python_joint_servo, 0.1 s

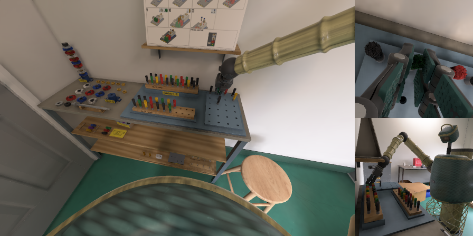R joints 137 21 37 110 -94 -40 82, 808 -72 63, 55 3 -84, 5 -100 0, 13. Torso joints 418. Base. Camera 127 20 486, 66 17 -73, 25 -97 0
arm.servo_j([2.387, 0.367, 0.652, 1.925, -1.633, -0.693, 1.437])
arm.gripper.move(0.013)
torso.move(0.418)
base.move(0.000, 0.000, 0.000)

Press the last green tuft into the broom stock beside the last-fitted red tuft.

arm.servo_j([2.405, 0.371, 0.657, 1.925, -1.604, -0.701, 1.412])
arm.gripper.move(0.000)
